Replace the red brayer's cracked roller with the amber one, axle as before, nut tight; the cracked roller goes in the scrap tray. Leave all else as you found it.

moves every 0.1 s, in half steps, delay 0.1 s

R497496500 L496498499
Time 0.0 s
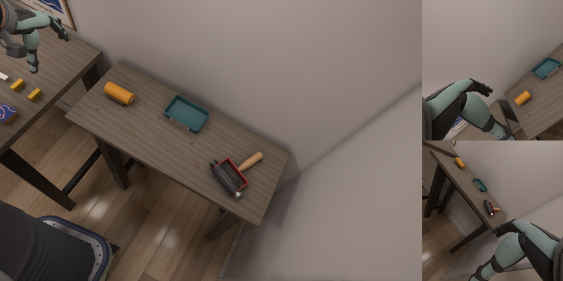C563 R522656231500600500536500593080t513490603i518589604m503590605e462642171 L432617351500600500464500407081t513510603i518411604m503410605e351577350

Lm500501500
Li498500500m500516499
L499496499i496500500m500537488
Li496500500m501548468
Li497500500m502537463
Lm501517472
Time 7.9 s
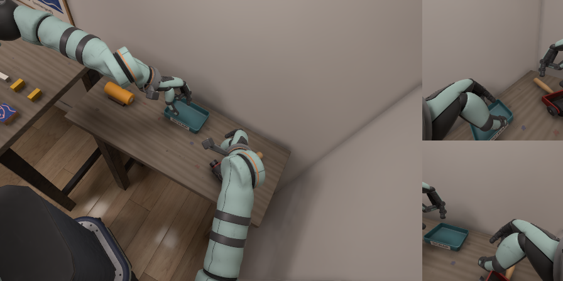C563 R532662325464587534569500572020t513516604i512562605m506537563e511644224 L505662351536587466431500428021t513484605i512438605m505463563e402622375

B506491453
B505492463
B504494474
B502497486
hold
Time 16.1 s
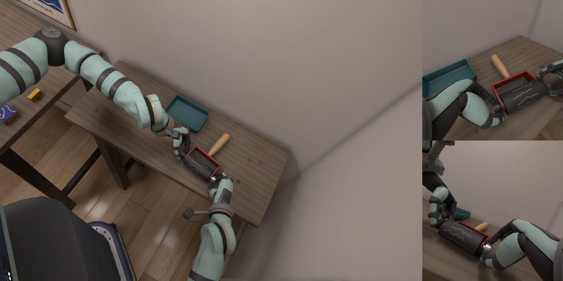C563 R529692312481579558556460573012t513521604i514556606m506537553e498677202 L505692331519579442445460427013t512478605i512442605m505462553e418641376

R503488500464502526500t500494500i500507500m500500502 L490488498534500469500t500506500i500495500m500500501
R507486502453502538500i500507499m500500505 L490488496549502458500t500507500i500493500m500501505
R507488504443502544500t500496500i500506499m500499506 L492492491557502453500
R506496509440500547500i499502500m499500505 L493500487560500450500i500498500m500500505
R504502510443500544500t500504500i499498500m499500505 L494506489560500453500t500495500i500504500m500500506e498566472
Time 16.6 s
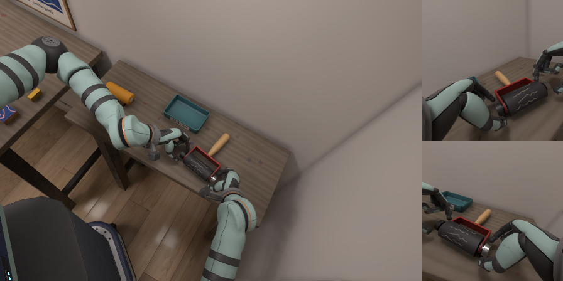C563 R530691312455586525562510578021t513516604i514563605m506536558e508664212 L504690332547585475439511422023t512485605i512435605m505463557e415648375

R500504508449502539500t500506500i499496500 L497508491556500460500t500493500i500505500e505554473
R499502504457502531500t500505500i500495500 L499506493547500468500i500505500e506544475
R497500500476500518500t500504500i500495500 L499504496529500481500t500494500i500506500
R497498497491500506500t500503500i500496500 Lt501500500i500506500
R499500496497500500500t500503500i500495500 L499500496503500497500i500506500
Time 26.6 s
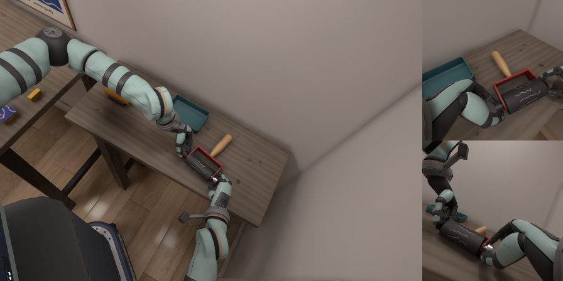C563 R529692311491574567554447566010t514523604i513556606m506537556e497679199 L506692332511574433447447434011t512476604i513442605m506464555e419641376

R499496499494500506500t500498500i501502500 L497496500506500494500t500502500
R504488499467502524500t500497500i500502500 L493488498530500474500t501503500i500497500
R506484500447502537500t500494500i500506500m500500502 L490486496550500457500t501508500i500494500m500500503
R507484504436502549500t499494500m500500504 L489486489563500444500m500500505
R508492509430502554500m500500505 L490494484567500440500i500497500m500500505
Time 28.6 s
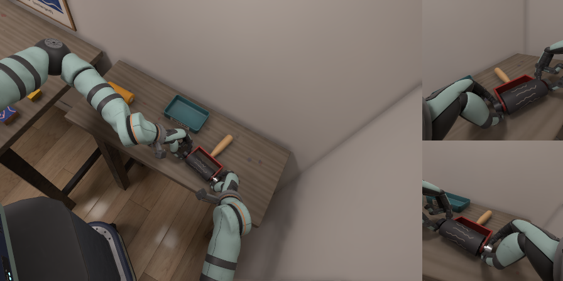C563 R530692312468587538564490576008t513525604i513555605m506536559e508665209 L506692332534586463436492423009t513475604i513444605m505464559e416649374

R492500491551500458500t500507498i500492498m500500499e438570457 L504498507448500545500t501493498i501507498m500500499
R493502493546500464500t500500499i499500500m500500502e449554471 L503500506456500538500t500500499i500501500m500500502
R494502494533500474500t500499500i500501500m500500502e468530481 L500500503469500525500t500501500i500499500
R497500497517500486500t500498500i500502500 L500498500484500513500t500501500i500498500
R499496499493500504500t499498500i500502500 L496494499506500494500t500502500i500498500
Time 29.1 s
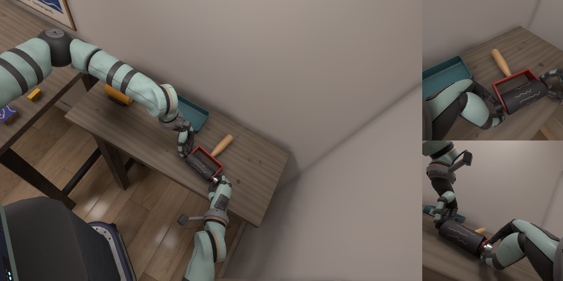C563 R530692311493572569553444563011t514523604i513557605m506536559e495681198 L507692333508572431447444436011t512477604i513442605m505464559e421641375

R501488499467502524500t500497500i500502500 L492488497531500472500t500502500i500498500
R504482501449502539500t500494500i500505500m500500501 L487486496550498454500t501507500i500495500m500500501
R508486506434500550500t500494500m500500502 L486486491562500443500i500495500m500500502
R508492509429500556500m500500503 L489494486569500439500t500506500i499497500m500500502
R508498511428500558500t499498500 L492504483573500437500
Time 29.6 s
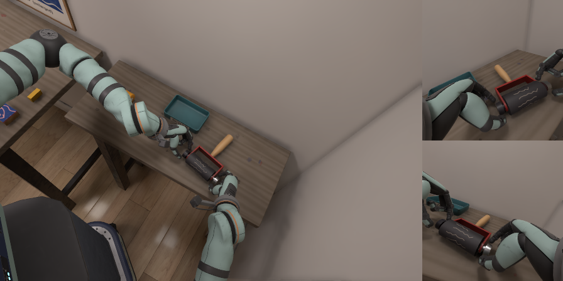C563 R530691311467587536564493576019t513517604i513562605m506536560e504670206 L505690333536585463436494424020t513483604i513436605m505464561e416643376

R506502511436500557500t500505500i500495500 L493508484569498444500t500495500i500504500m500500501
R503506509447502549500 L496510490560498453500t500495500e498570466
R500506503463502533500t500505500i500495500 L496510493544498468500i500504500e502542476
R497500497483500514500t500504500i500494500 L497504494521498485500t500497500i500504500
Rt499503500i500495500 Lt500497500i500504500
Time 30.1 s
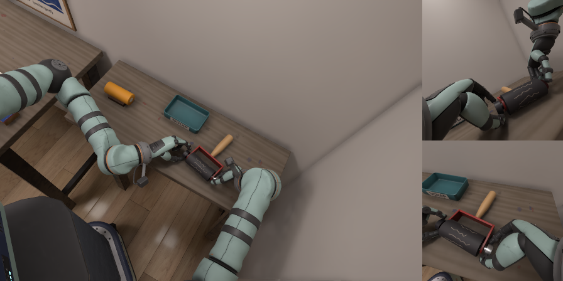C563 R530692313431573496554554564013t513521604i513558606m506536562e509647235 L506692332570572506447556437015t513480604i513440605m505464562e413662369

Rt500503500 Li500504500
Rt500501500i500496499 Lt500497500i500499500
Rt500508498i501490497m499500499 Lt500501500i500501500
Rt501514496i502485495m500500497 Lt500495499i501507499m500500499
R499498496t501516495i503484494 L500498500t501489497i502514496m500500498
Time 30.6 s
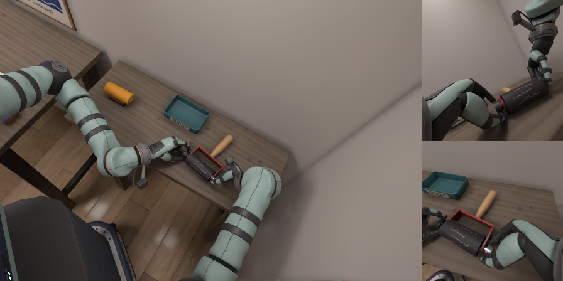C563 R530692312432573496554554564010t513522604i513554605m505536562e508647236 L506692332570571506448557437013t513478604i513441605m505464562e413662368

Rt501516495i503484495m500500497 Lt501485496i502516495m500500497
R499498496m500500497 Lm500500497
Lt501485496m500500497
Rm500500497 Lm500500497
R497498497501500499500 L499498499497500503500i502514496
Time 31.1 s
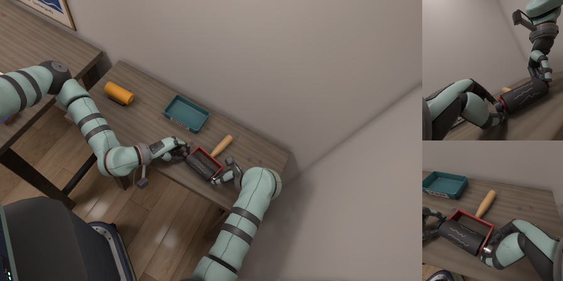C563 R531692312432573496554554564009t514523604i514554605m506537557e508647236 L506692332570571506448557437010t513477604i513445605m506464558e413662369

R496496496514500489500 L500496500484500513500m500500497
R493494493530500476500m500500498 L503494500471500525500
R493494490540500467500 L504492501459500535500e511458520
R493494490546500464500 L506494503453500540500m500499498e515446524
R493496490543500467500m500501499 L504496504456500538500
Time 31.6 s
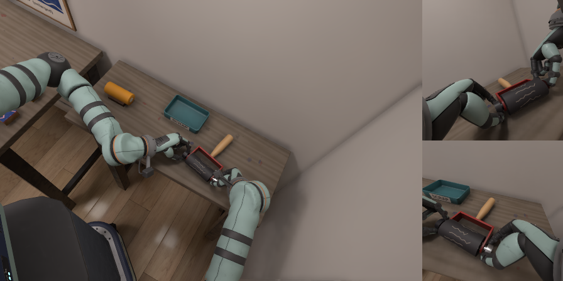C563 R530692312447584514562527573009t514524604i514554606m506537554e510655223 L506692332554583487439528426010t513477604i513445605m506464554e414657371

R493498493536500471500 L501496504464500529500
R496498496520500483500 L500496503480500517500
hold
hold
R497498497517500486500t500514496m500500499 L501498501484500513500
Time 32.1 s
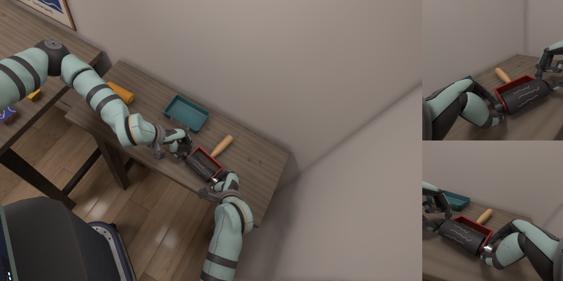C563 R530692311462587532565501576009t514524604i514554606m506538553e507665210 L506692332539587468436500423010t513477604i513445605m506463553e416649374

R494498494533500474500t500513496i501486495 L503496503469500528500t502487496i501511497
R494498491543500464500t500512497i501487496 L504496504460500536500t502488496i501510497
R494500491547498460500t500509498i501490497 L506498503454500539500t501491498i500507498
R493502493544500462500t500503499i501497499 L504500504456500535500t500497499i500503499
R494502494537500469500t500499500i501500500 L501500504464500529500t500501500i501500500
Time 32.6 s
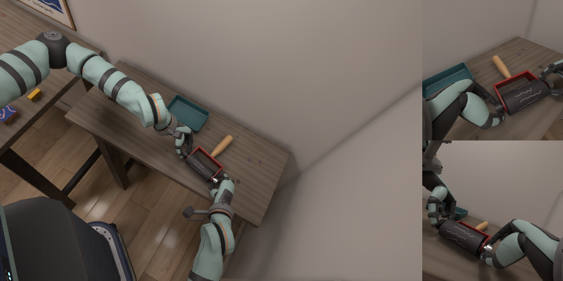C563 R530692311485579560558458570010t514523604i514554606m506538552e499676201 L507692332515579440442458430011t512477604i513445605m506463553e419643375

R496502496521500482500i501501500 L499498501479500518500i501499500
R499498499506500494500t500498500i500501500 L499496499494500503500t500501500i500498500
R500490497483500517500t500498500i500502500 L496490499519500482500t500502500i500497500
R503484497460500536500t500494500i500506500m500500502 L492484497542500462500t500507500i500494500m500500501
R507482502441502549500t499493500i499507499m500500505 L489486491556500448500i500494500m500501505
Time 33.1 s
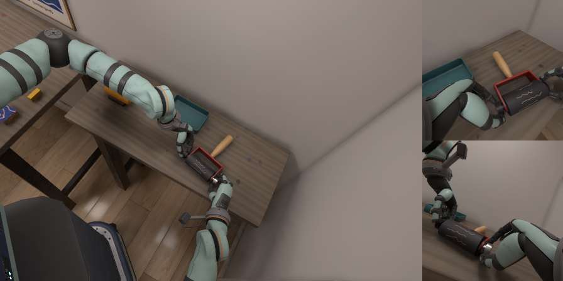C563 R530692311486577562558456568014t514521604i514558606m506538552e495680199 L507691333514577438443456431015t512480604i513442605m506463553e419642376

R511488506433502557500t499495500m500498506 L489490486563500441500m500500505
R511494509430502560500t499498500i499502499m500499506 L492498483569502439500t500502500m500500505
R507500510430500557500t499504500i499497500m500500506 L495506483570502440500t500496500i499502500m500500506e491580470
R504504507438500551500t499506500 L496510487563500450500t500494500i499503500e496572467
R501504504451500542500i499496500 L497508489551498458500e498556469
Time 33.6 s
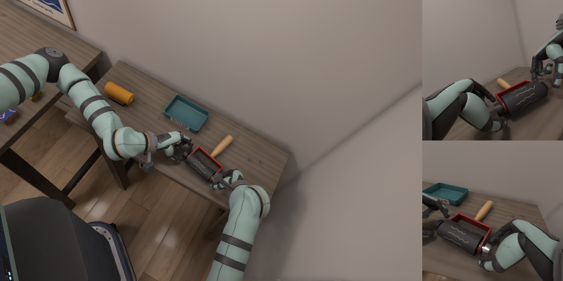C563 R531691311442581510561535571019t513517604i513562605m506536561e511656220 L506691332558581489438534429020t512484604i513438605m506464561e414655373

R497502500471500522500t500504500i500496500 L499506493531498475500t500496500i500503500
R497500497487500507500t500503500i500496500 L497502497513498490500t500496500i500503500
R500500494496500501500t500503500i500496500 L497500497504500496500i500503500
R499498496501500499500t500503500i500496500 L500498497500500500500t500496500i500503500
R496496496516500485500t500501500i500498500 L501496501486500514500t500501500i500503500
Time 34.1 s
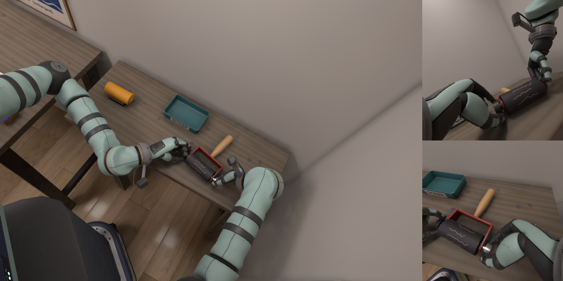C563 R531692312430571496554557562012t513522604i513557605m506537562e508645237 L506692331570571504446557438013t512478604i512441605m506464563e413663369

R493494493533500471500t500503499i501497499 L503494503469500528500t501497499i501502500
R492494489544500462500t500507498i501494498m500500498 L504492501456500540500t501493498i501505499m500500498e515454521
R492494489553500457500t501511497i502491497m500500497e490578404 L504492501448500545500t501489497i501508498m500500497e519438526
R492496489556500454500t500509498e471584413 L504492504446500547500t501491498
R492496489556500451500i501490498m500500497 L506492506444500549500t501491498i501509498m500500497
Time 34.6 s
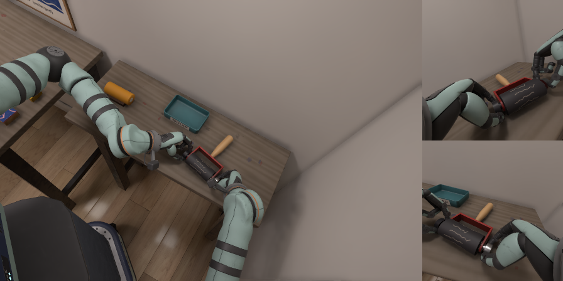C563 R530692311455586525565512575009t513524604i513556605m506537560e510659216 L507692332545586475435512425010t512476604i513443605m506464560e415654373

R492498491556500451500m500500497 L504494507446500547500m500500497
R493500490556500454500t500506498i500493498m500500498 L504498507447500546500t501493499i501507499m500500498
R493502490549500458500t500502499i501498499m500500501 L504500504451500542500t500498500i500502500m500500501
R494502491540500464500t500499500i501501500 L503500503461500535500t500501500i500499500
R496502496526500478500t500499500i501501500 L500498503477502519500i500498500
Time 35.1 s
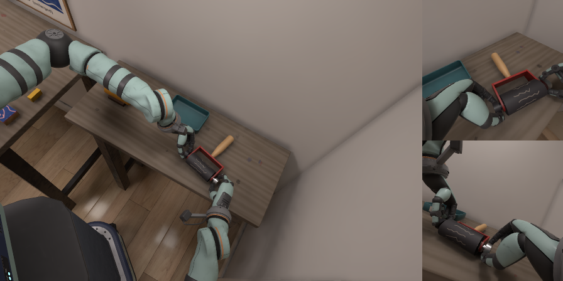C563 R530692310490576564557452566010t513523604i513556605m506537558e497679199 L507692332510575435444451434011t512477604i513443605m506464558e420641375

R499500499507500496500t500498500i500502500m500500501 L497498500493500504500t500502500i500498500m500500501
R501492499483500517500t500497500i500502500 L493492498519498482500t500502500i500498500
R504484499460500536500t500496500i500504500 L490486498542498462500t501506500i500496500m500500501
R507482502443500550500t500495500m500500501 L487486493557500447500t501506500m500500502
R508488506431500558500i500503500m500500502 L487488487566500439500i500497500
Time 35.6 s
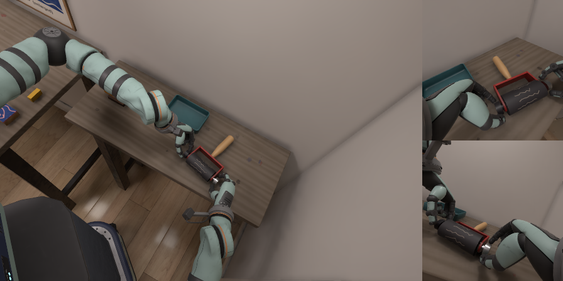C563 R530691310480582554562469572016t513520604i513560605m506537559e498677200 L507691333521582446438469428017t512481604i513439605m506464560e419641376

R508496511428500561500t499497500i499502500 L489496483570500437500t500503500m500500502
R507500513430500560500t499502500i499498500m500500502 L492506483570500440500t500496500i500503500
R504504510437500553500t499505500i499496500 L496510487563498447500t500494500i500505500
R500506506449500542500t500504500 L497512491551498458500t500495500
R497504500470500524500t500503500i500496500 L496508493531498475500t500496500i500505500
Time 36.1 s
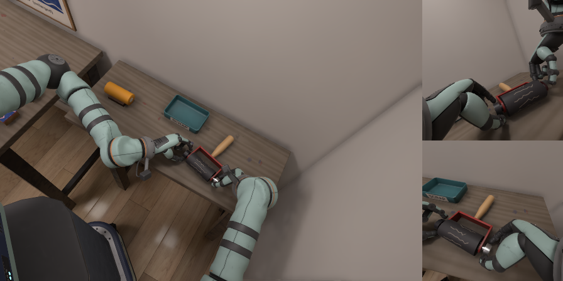C563 R531692312435576502558548566015t512520604i512559605m506537562e511651227 L507692332565576498442547433015t513480604i513440605m506464562e413659371

Rt500503500i500496500 L496502496t500496500i500505500
Ri500496500 Li500499500
Ri500495500 Lt500500499i500502500
Rt500499500i500498499 Lt500496499i501506499m500500499
Rt500504499i501495498m500500499 Lt500493498i501511497m500500497
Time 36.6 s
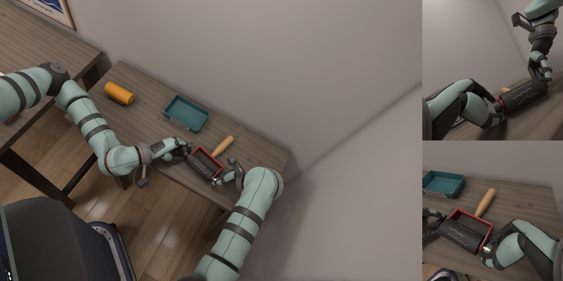C563 R531692312430571496554557561011t513522604i512556606m506537562e509645237 L506692331570571505447557438012t513477604i513442606m506464562e412664368

R499496496509500492500t501509498i502491497m500500497 L500496500491500508500t501491498i502512497e508486506
R496494493526500478500t501511498 L500494500476500521500t501491498i501511497m500500497
R493492490540500467500m500500497 L503492500463500533500t501490498m500500497
R492492489549500458500m500500497 L504492501453500543500e517448523
R492492489553500454500i501491498 L504492504447500546500m500500497e521436524
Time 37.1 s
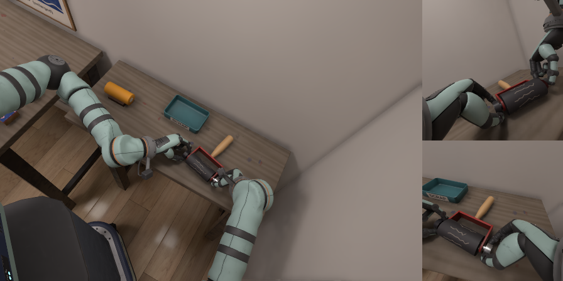C563 R531692311445582512563532571010t513523604i513555605m506537559e511653224 L507692331556582488438532428010t513477604i513445605m506464558e413659370

R490496490556498454500m500500497e466582419 L506494506446500547500e520438520
R492498491557498453500 L507496507444500549500
R492500491557500453500 L504496507444500549500m500500498
R492500491552500455500t500504499i500495499 L504498507448500545500t501494499i501504499m500500499
R493500493546500461500t500501500i501500500m500500501 L504500504456500538500t501500500i500499500m500500501
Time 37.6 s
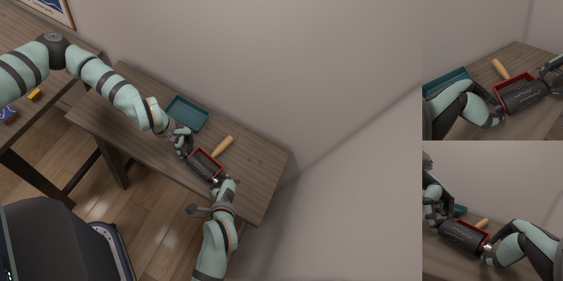C563 R530692310482581555561466571010t513524604i513555605m506537555e502674202 L507692332518581444439465429010t512477604i513445605m506463555e418644375

R496502496533500474500t500499500i500501500 L501500501470500526500t500501500
R497502497517502486500t500498500i500502500 L497498500484500513500t500502500i500498500m500500501
R500496500493502504500t500497500i500502500 L494496500507502496500t500502500i500498500
R501488499467502524500t500497500i500503500 L494490500531500475500t500503500i500497500
R506484500449502542500t500494500i500505500m500500502 L493484496550500457500t501506500i500495500m500500503
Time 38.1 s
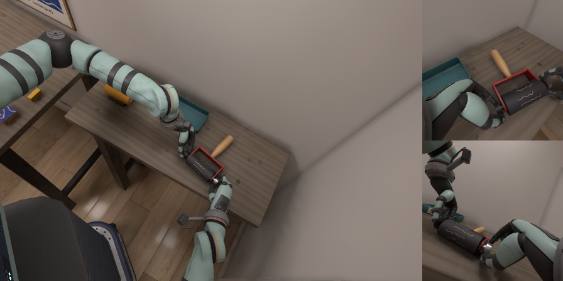C563 R530692310491576565557450565014t513521604i513558605m506537556e494681198 L507692333509575435444450434014t512480605i513442605m506464556e421641375

R507484504434502553500m500500504 L489486489563502444500i500495500m500500504
R510490507428502558500m500500505 L489492486569502439500m499500505
R510500510430502560500 L492502486569502439500t500502500
R507504510437502559500t500506500i500495500m499500503 L495508486563500441500t500493500i500504500m500500503
R501504507447502552500t500505500 L494510489556500448500t500494500e489568469
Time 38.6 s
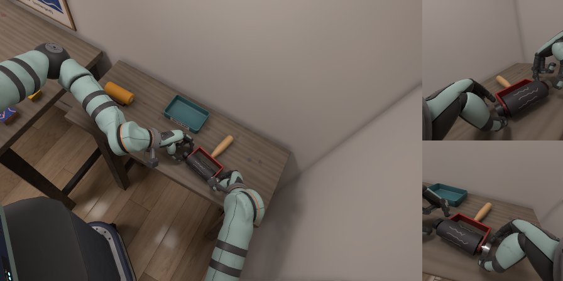C563 R531691311448584514564528571021t513516604i513563605m506537561e510659217 L507691332552584484436527428022t513485605i513437605m505464561e415652374

R499502501463502536500i500494500 L496508493540500464500t500494500e496540479
R499502499483500517500t500504500i500494500 L499506496519500482500t500499500i500504500
R499500496496500504500i500494500 L499502499507500493500i500504500
R499498496499500501500t500503500i500494500 Lt500501500i500504500
R499498496507500493500t499501500i500496499 L501496499493500507500i500504500
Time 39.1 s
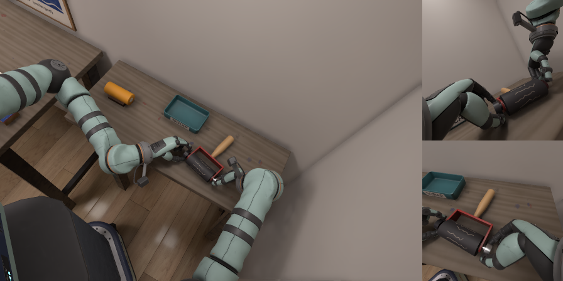C563 R531692311430571497555557561011t513522604i513556606m505537563e509646235 L507692332570571503446557438014t513480605i513443605m506464562e413662369

R494496494523500478500t500505499i501493498m500500498 L503494500477500522500t500498500i499500500
R493494490539500465500t500510497i501490496m500500497 L503492503461500535500t500493499i500504499m500500499e512462519
R492492489550500457500t501512497 L503492503453500543500t500489498i501507498m500500498e517444523
R492494489554500453500t501513497i502489497m500500497 L506492503448500547500t501488497i502510497m500500497e521438522
R492496489554500453500t501512497i502489497 L506492506447500549500e521436519
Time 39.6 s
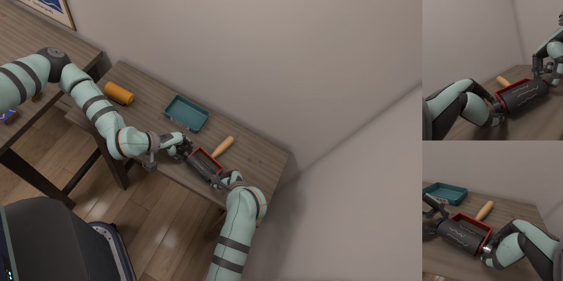C563 R531692311452585521566519573010t513522604i513554605m505537560e510658218 L507692332548585479435519427010t512477604i513446605m506464561e415654373

R490498490554500453500m500500497 L504494507446500550500t501490497i501510497m500500497
R492498491556500451500 L504494507447500549500
R493502490553500454500t500505499i501494499m500500499 L504498504448500545500t501495499i501505499m500500499
R494502491544500460500t499500500i501500500m500500501 L501500504456500538500t500500501i501500500m500500502
R494502494531500472500t499499500i500501500m500500502 L500500503470500526500t500501500i500499500m500500502
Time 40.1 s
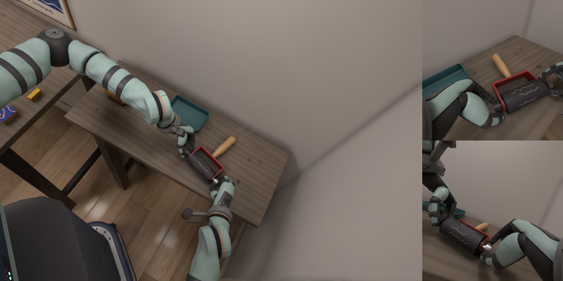C563 R530692310489578562560455567010t514523604i513555606m505537557e498678200 L508692333512577437441455433009t512476604i513446605m506464558e420641376

R497502497517500486500t499498500i500501500 L500498500486500514500t500501500i500498500
R500496500494500506500t499498500i499502500 L496494499507500496500t500502500i500498500
R501486499469502525500t500497500i500502500 L493488498530500474500t500503500i500498500
R504482499447502540500t500493500i500507499m500500501 L489484494552500455500t500507500i500494500m500500501
R507484504434502553500m500500502 L486486488563500444500i500493500m500500502
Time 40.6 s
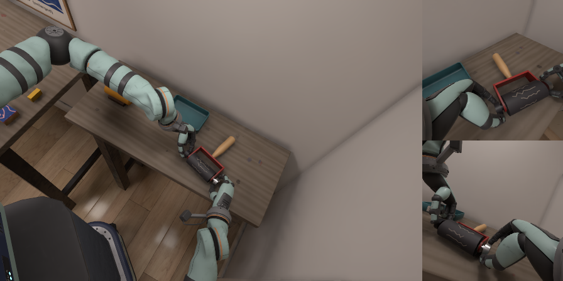C563 R531691310486580558562462569015t513520604i513558606m505537559e496679199 L508691333515580442439461431014t512480605i513442605m506464560e420640376

R510492510430500560500t499497500 L489492486569502439500i500493500
R508500511428500564500m500500502 L490502484570502437500i500498500
R506504511436500560500t499506500i499496500m500500502 L493508487564500440500t501493500i500504500m499500501
R503506509447500552500t500506500 L494512491554498447500t501493500i500504500e488574467
R500504503463502536500i500496500 L496510493539500462500i500504500e495546477
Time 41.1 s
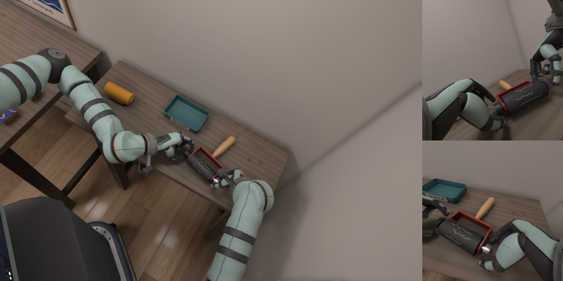C563 R532692311438579505560543567019t513518604i513562605m505537562e511654224 L507691332561579494439542432019t513482605i513437605m505464562e415655372

R497500497483502517500t500504500i500496500 L496506493519500482500t500495500i500504500
Rt500504500i500496500 L497502497t500496500i500504500
Rt500504500i500496500 Lt500496500i500504500
Rt500499500i500496500 Lt500499500i500501500
Rt500501500i500499500 Lt500495498i500505499m500500499
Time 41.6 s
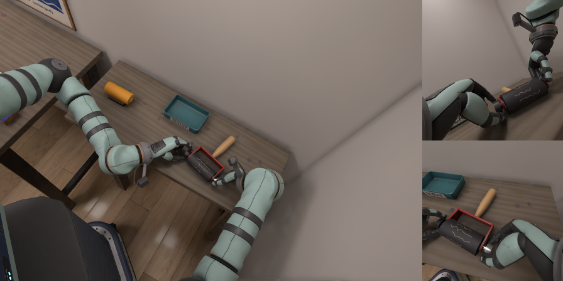C563 R531692311429571497555558561011t513523605i513557605m505537562e508646236 L507692332570571504446557438012t513477605i513441605m505464562e413661369

R497498497509500492500t500505499i501496499m500500499 L500496500491500508500t501491497i501509498m500500497
R494494494524500476500t500510498i501493498m500500497 L501494501477500522500t501490497i501511498
R493492490539500465500t501512497i502491497 L504492501464500535500t500490497i501511497m500500497e512458519
R492494489549500458500i501491498m500500497 L504492501453500543500m500500497e517440523
R492494489554500453500i501490497m500500497e477580408 L506492503447500546500t501489498e517434523
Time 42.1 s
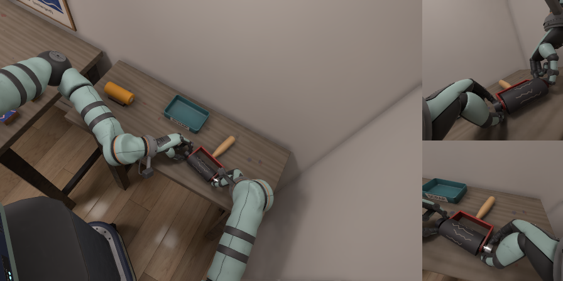C563 R531692311445582513564532570009t513524604i513556605m505537560e511654224 L507692332556582488437532429009t513476604i513443605m505464559e414657372

R492496489556500451500e463584419 L504492504447500549500t502489497i501509498m501500497
R490498490556500451500i501489497m500500497e450582431 L504494507446500550500
R492500491556500451500e441578443 L504496507444500549500
R493500490552500455500t500505499i501495499m500500499e440566455 L504498507448500545500t501495499i501504499
R493502493544500460500t500501500i501500500m500500501 L503500506457500539500t500501500i500501500m499500501
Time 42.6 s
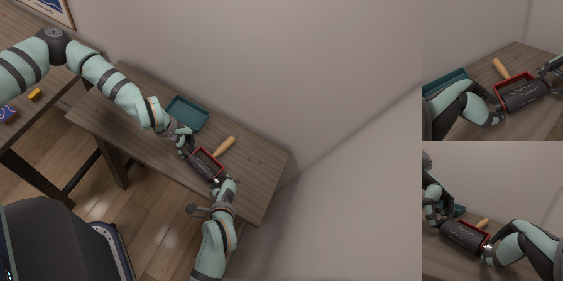C563 R530692310483581556563466570009t513524604i513556605m505537556e500675202 L508692332518581444438465430009t513475604i513443605m506464555e419640376

R494502494531500472500t500499500i500501500m500500502 L501500501470500526500t500501500i500499500
R496500496517500486500t500498500i500502500 L499500499484500513500t500502500
R499496499493500504500t500497500i500502500 L496496499504500493500t500502500i500498500
R503488497469502525500t500497500i500502500 L492488500529498469500t500503500i500497500
R506482500449504542500t500494500i500504500m500500502 L489484497546498450500t500508500i500494500m500500503e465518509
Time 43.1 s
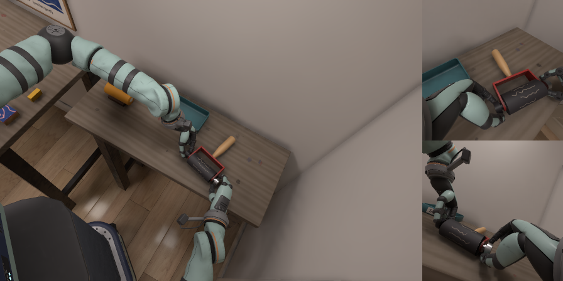C563 R530692310492576565558451565013t513522604i513559605m505537558e493682198 L508692333510574434442450435013t512478604i513441605m505464556e422638375

R507484504436504551500t500494500m500500503 L487486490556500440500t500507500m500500504e460546502
R510492507431502558500m500500504 L490492487563502436500i500498500m500500505
R510500510431502561500 L493500487570502437500
R507504510437502559500t500506500i500495500m500500502 L495506486567502443500t501493500i500504500
R503504506448502553500t500506500i500495500 L496508487560500453500t501494500e495570469
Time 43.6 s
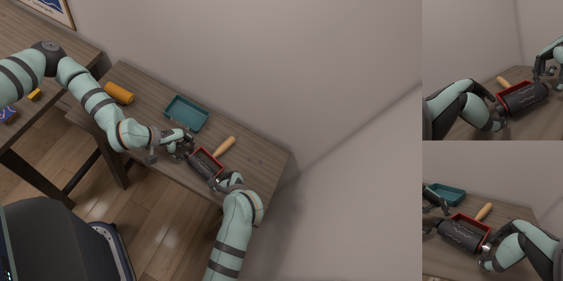C563 R532691311449584515566527570021t513516604i513563605m505537562e509661216 L507691332554582481434527430022t512485604i513437605m505464561e413651375

R500502500466502536500i500495500 L497506491544498468500t501494500i500504500e503544475
R500502497483502517500t500504500i500495500 L499504496521498485500t500495500i500504500e503522486
Rt500504500i500495500 L499500496506498494500t500501500i500504500
R499500496497500500500i500495500 L499498496503500497500t500501500i500504500
R499498496506500492500t499502499i500497499 L501496499494500506500i500504500
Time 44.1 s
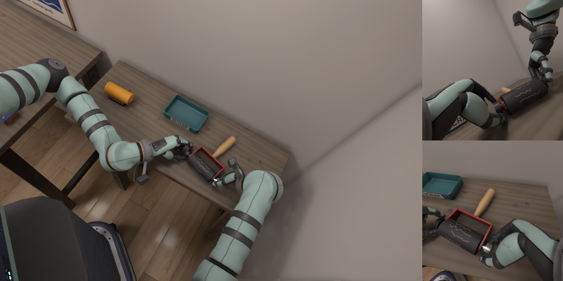C563 R532692311430572499557556560011t513523605i513556606m505537562e509648234 L507692332570572501443557440013t513479605i513442605m505464562e412662370

R494494494523500478500t500506498i501494498m500500499 L501496501477500522500t500499500i499500500
R492494491539500465500t500511497i501491497m500500497 L503494503463500536500t500495499i500503499e515458519
R490492490547500457500t501511497i501491497 L504492501454500545500t501490498i501507498m500500498
R492494489553498451500i501490497m500500497 L506490503450500549500t501488497i502510497m500500497e525434520
R492496489554498450500m500500497 L506492506448500550500e528432517
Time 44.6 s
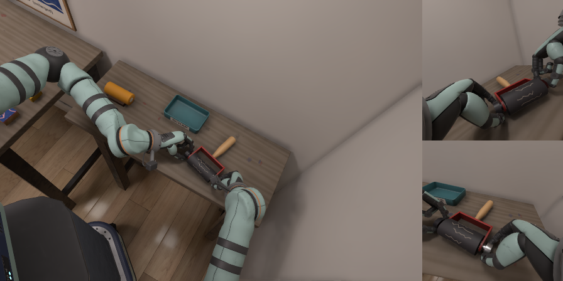C563 R531692310453586522568519571009t513524604i513555605m505537560e510659218 L508692332547585478432519429011t513478604i513444605m505464561e414654373

R490496490554500450500 L506494506447500552500i501509498m500500497
R492500491554500453500i502489497m500500497 L504496507447498552500
R493500493550498454500t500505499i501495499m500500499 L503496506451500547500t500495499i500505499m500500499
R493502493544500460500t500501500i500501500m500500501 L501500504457500539500t500501500i500501500m500500501
R494502494531500472500t500499500 L501500501470500526500t500502500i501500500m500500502
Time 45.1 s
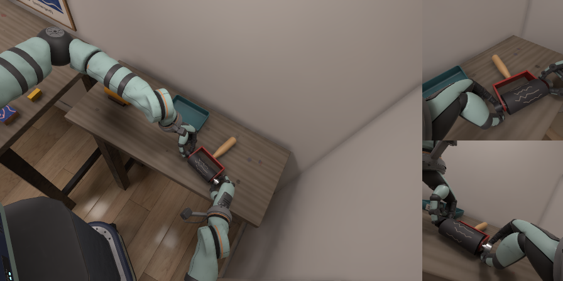C563 R531692310491578562561455565010t513523604i513555605m505537556e497679200 L508692333509578438439455435010t513477604i513444605m505464557e421640376

R497500497516500485500t500499500i500502500m500500502 L499498499486500514500t500502500i501499500
R499494499494500506500t500498500i500502500 L496494499504498493500t500502500i500498500
R501486499469502528500t500497500i500503500 L490488498527496468500t500503500i500497499
R506482500447502543500t500494500i500505500m500500502 L487486496545496448500t500506500i499495500m500500501
R507484504436502554500 L486488491555500436500m500500502
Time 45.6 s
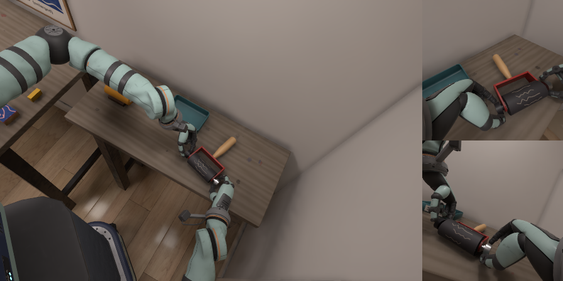C563 R531691309488581558563461567015t513521604i513559605m505537558e495681199 L508691334516579441437462432015t512480604i514441605m505464559e420639376

R508492509431502561500m500500503 L487494487563502433500m500500502
R508500511431500564500 L490502484569500436500i500498500m500500502
R507504510437500561500t499505500i500495500m500500502 L493508484567498443500t501494500i500504500
R506506509447502554500 L494510489561496451500t501495500
R500504503464502538500i500495500 L497508491543496467500t500495500e498550472
